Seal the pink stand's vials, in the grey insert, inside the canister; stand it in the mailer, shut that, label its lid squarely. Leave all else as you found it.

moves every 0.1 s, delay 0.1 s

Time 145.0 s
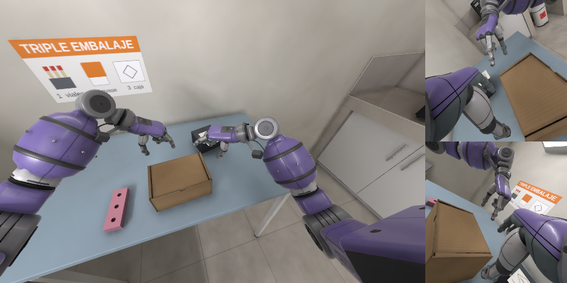C542 R498595345452586517416450522047t515506624i515593626m506543574r490540566e571597276 L451590339498600507409501459052t515495624i515400625m506456574r490460566e408567263

R517509522503502512500t500504500i500493499 L493498494t500496500
R517510523504502512500i500489500m500500501 L492497494498498499500t500496500
R516512522504502512500t500504500i500489500r500499500 L492497493499498499500t500496500
R516513522503501512500t500504500i500495500 L493497493499498499500t500496500e491497493
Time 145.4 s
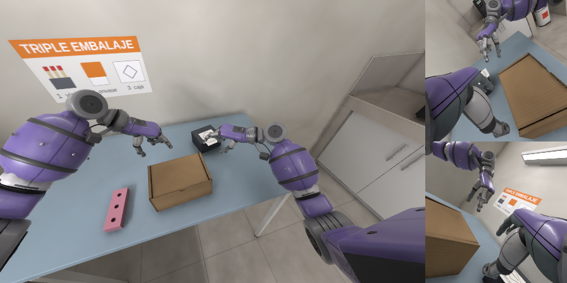C542 R504598354440577521426437521040t515510624i515585625m506543574r490541566e570598274 L448589337498600505410500457049t515491624i515399625m506456574r490460566e406567261

R516513522503501512500t500504500i500496500 L493497493499498499500t500497500e491497494
R516512523503502512500t500506500i500495500 L492497494498497499500t500494500
R516513522503502511500t500503500 L492497494t500497500
R516513522503502511500t500505500i500495500 L493496494499498500500t500495500
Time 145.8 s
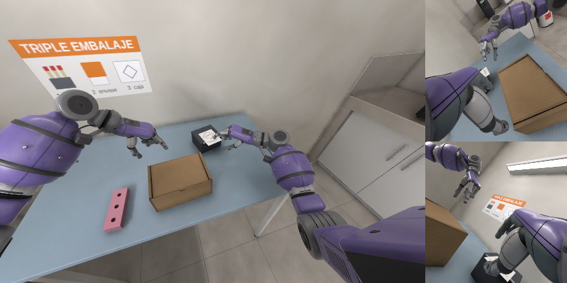C542 R510602363428565526439424520031t515515624i515579626m506543575r490540566e565598277 L445588334499600503411501454044t515486624i515399625m506456574r490460566e403566258

R512516520502501510500i500495500 L493497493498498500500i500501501
R505517516502501508500t500504500i500495500 L492498493498498499500i500508502m500500499r500500499
R496519512t500504500i500495500 L492497493499498499500t500502500i500504501m500500501r500500501
R491519507t500504500i500496500 L493498494499497499500t500497500i500507500m500500501
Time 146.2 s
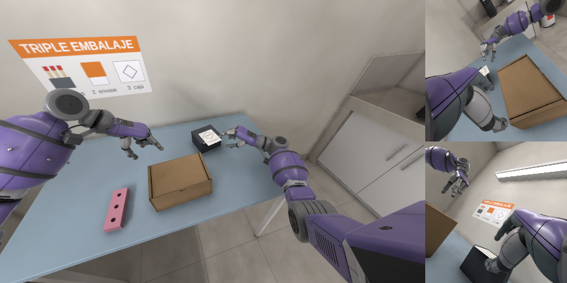C542 R514608371420553529450415518024t515519624i515573626m506543575r490540566e560594285 L442586331500600501413500451037t515483625i515405627m506456574r490460565e400566256

R492512503t500504500 L496498496t500493500i500503498r500500501
Rt500502500i500497500
Rt500508499i500490498m500500498r500501498 Lt500499500i500506499m500500499
Rt500502500i500497500m500500499r500501500 Lt500499500i500511500
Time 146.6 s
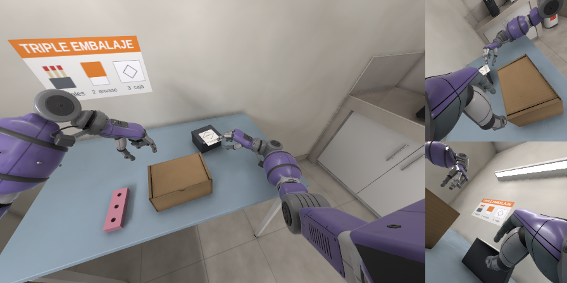C542 R511612372420553529450415518017t515524624i516568625m506543574r490540566e559594286 L441586329500600500414500449029t515477625i515411625m506456575r490460567e399566255

Ri500502500 Lt500498500i500512500
Rm500500501r500500501 Lt500498500i500512500
Lt500498500i500511500
Rt500499500i499501500 Lt501493498i501507499m500500499r500500499
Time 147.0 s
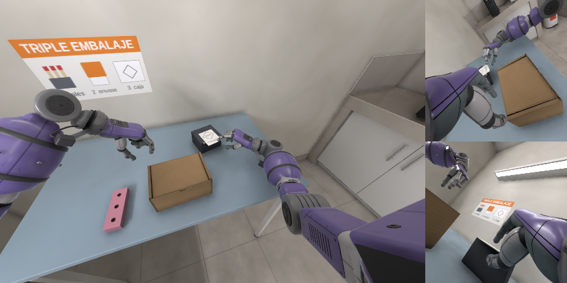C542 R511612372421554529450416518016t515525624i516569625m506543574r490541566e559594286 L441586329500600500414500449021t515476625i515424625m506456574r490460567e400566255

Lt501500500i500502500m500500501
Rt500503500i500498500 Lt500499500i500502500m500500501
R495500502t500505500i500495500 Lt501494499i501509499m500500499r500500499
R490500503t500505500i500495500 Lt500501500i500501500m499500500r500500501
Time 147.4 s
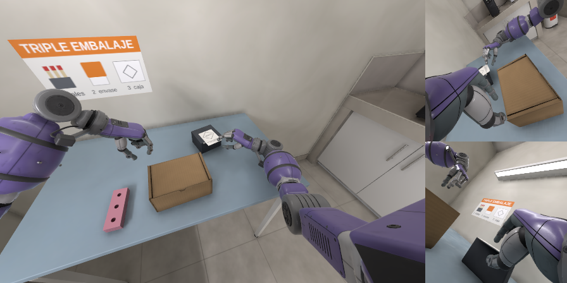C542 R511612372421554529450416518015t515526624i515569625m506543574r490541566e558594286 L441586329500600500414500449016t515474624i515429625m506457574r490460566e399566255

R487500503500501501500t500505500i500495500 Lt500503500i499500500m500500501r500500501
R487500503t500502500i500498500 Lm500500501
R486500503t500506498i500494498m500500499r500500499
R487500503t499500500i500499500m500501500r500499500
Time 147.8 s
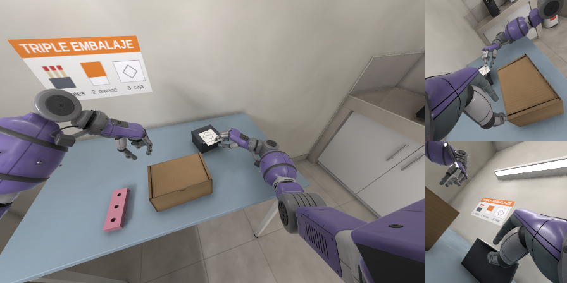C542 R506612373420553530450415519008t515531624i515564626m506543574r490541566e555594287 L441586329500600500414500449017t515475624i515431625m506457575r490460566e399566255

R492501502t500503499i500495499m500500499r500500499
Rt500506498i501493498m500500497r500500497
Rt500499501i500500501m500500501r500500501
Rt500500501i500501500m500500501r500500501
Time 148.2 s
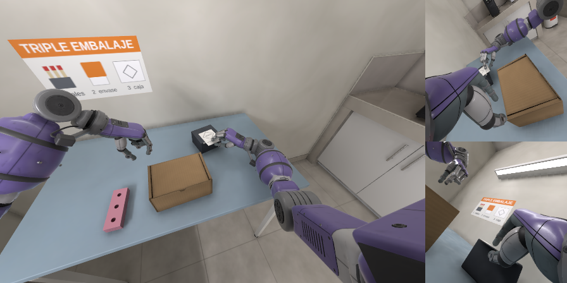C542 R503613374420553530450415519000t515536623i516557624m506543572r490541564e554593288 L441586329500600500414500449017t515476624i515431625m506457574r490460566e400566255

Rt500496502i499504502m500500502r500500502
Rt500503500i500496500
Rt500505500i500497501
Ri501495500
Rt500504500i501495500
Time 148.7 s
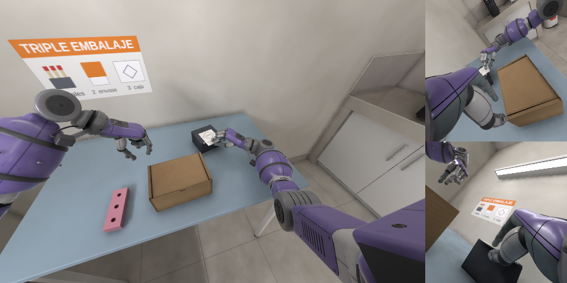C542 R503613374420553530450415519000t515537624i516557626m506543574r490540566e554593288 L441586329500600500414500449017t515476624i515431625m506457574r490460566e399566255

Rt500504500
Rt500505500i500499500
R499500500i500498499
Rt500505498i501492497
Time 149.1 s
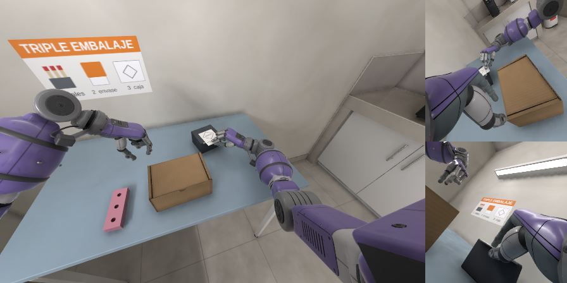C542 R503612374420553530451415519000t515538625i516557627m506543574r490540566e554593287 L441586329500600500414500449017t515476624i515431625m506457574r490460566e399566255

Rt501508497i502487496m500500497r500500497
Rt501510496i502484495
Rt501511496i502486495m500500497r500500497
Rm500500497r500500497
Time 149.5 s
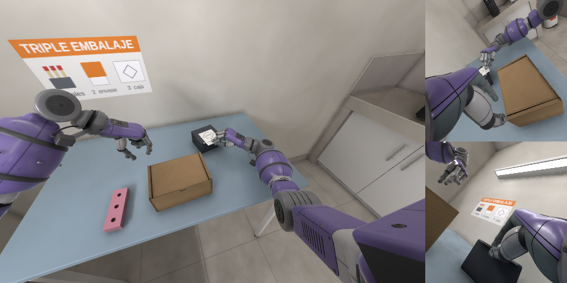C542 R503612374420553530451415518000t515540624i516554626m506543571r490540563e554593288 L441586329500600500414500449017t515476624i515431625m506457574r490460566e399566255

Rm500500497
Rm500500497r500500497
Rm500500497r500501497
Rm500500497
Rm500500497r500501497
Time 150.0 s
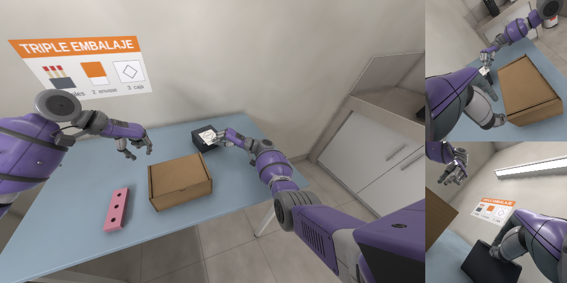C542 R503612374420552530451415518000t515541624i516554626m506544566r490541558e554593288 L441586329500600500414500449017t515476624i515431625m506457574r490460566e399566255

hold
Rm500501498r500501498
R500501500 L500500501t500498500i500502500
R500492500 L505502505t500496500i501504500r500500499
R500481500 L511505509t500499500i500501500
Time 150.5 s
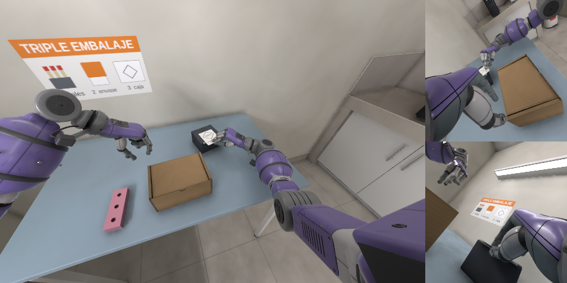C542 R503611374420553530451415518000t515541624i516553626m506545564r490542556e554594287 L441586330500600500414500449015t515474624i515432625m506457574r490460566e400566256

R500470500 L515506512t500499500i500502500
R501464499 L514506511t501493498i501508498m500500498r500500499
R499461497 L510504507t500499500i500501500m500499500r500500501
R496460495500501500500 Lt500494499i501506499m500500499r500500499
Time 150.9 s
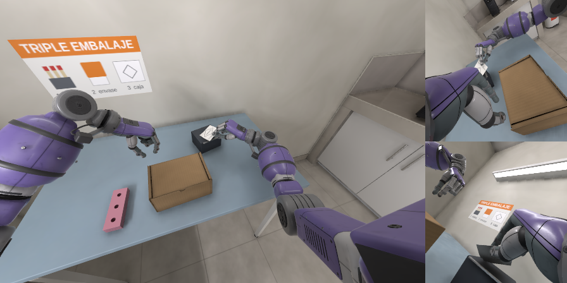C542 R502595373421553530450415519000t515542624i517552625m506545564r490542556e556595285 L447588334500600500414500449009t516470623i516437625m506456573r490460566e404567259

R490458487499502499500 Lt499503501i499497501m500500501r500500501
R484457478498502499500 Lt500499500i500502500
R480455472497503499500 Lt500502501i499497501
R479454471497503499500
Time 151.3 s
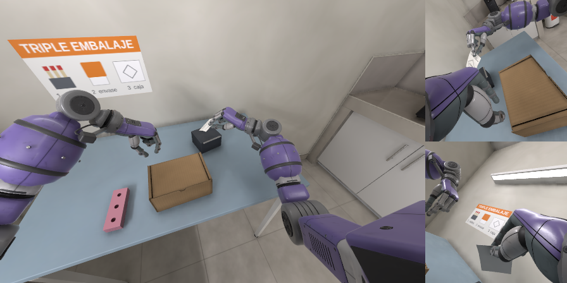C542 R497580366423556531449417523000t515542624i517552625m506545564r490542556e559597281 L447588334500600500414500449009t515470624i516437625m506457574r490460566e404567260

R479454471498503499500
R480455470498503499500
R477459467498503499500
R475467463498503500500
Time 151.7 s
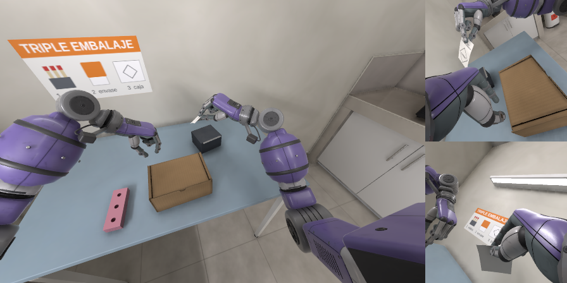C542 R487560352426559533448419528000t515542624i517552625m506545564r490542556e561598279 L447588334500600500414500449010t515471624i515435626m506457574r490460566e404567260

R473487460499504501500
R473509459501505501500
R476527461502505501500e492521455
R480538466503504502500e504517451
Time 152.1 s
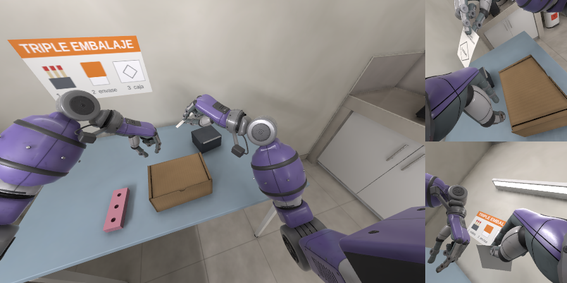C542 R478563338428558538451418531000t515542624i517552625m506545564r490542556e556604268 L447588334500600500414500449010t515471624i515435626m506457574r490460566e404567260

R483545470503503502500e508514450
R485544474503503502500e511509457
R487536479503502501500e514503470
R490528484502502501500e513500480
